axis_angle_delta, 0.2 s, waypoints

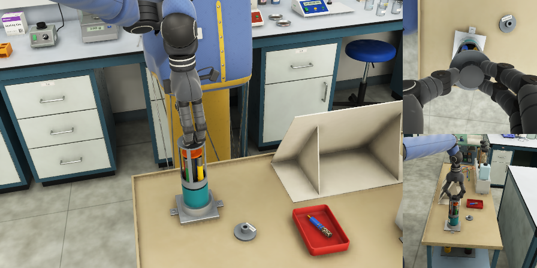R 731 -188 1060, 2 1 -100, 100 8 2, 26, tips 0 -25 175, 15 24 177, -15 23 177. Camera 1529 -311 1584, -82 16 -55, 22 97 -6

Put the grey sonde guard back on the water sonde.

position: 0.0 0.0 -0.1; rotation: 0.41 -0.32 0.86 0.2; gripper: 1.3; thumb: 0.0 -0.1 0.0; index: 0.0 0.1 0.0; middle: 0.0 0.1 0.0
